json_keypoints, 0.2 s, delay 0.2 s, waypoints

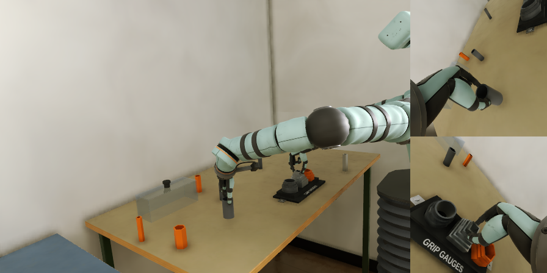R 492 61 81, 1 1 -100, 100 0 1, 14, tips 13 21 105, 13 57 105, 5 38 53. L 540 460 98, 0 0 -100, -81 59 0, 19, tips 13 -17 104, 12 -61 105, 5 -37 55. Base. Camera -73 1208 507, 66 -72 -20, -75 -66 -8
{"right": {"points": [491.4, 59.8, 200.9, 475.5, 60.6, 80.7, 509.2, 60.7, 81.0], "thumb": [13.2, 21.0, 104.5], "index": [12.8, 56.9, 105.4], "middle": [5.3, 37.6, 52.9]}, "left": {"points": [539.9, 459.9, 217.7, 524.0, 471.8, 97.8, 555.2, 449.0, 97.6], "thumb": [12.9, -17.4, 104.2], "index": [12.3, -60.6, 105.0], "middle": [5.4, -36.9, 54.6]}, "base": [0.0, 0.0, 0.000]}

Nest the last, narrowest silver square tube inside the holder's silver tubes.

{"right": {"points": [490.9, 49.7, 231.7, 472.1, 50.7, 111.5, 511.6, 50.7, 111.8], "thumb": [13.2, 17.0, 104.5], "index": [12.8, 60.9, 105.4], "middle": [5.2, 37.6, 58.0]}, "left": {"points": [530.5, 380.8, 258.8, 520.7, 387.4, 138.7, 540.6, 372.8, 138.8], "thumb": [13.8, -26.6, 102.5], "index": [13.7, -49.8, 103.0], "middle": [5.4, -37.9, 52.6]}, "base": [-0.3, -0.3, 0.001]}
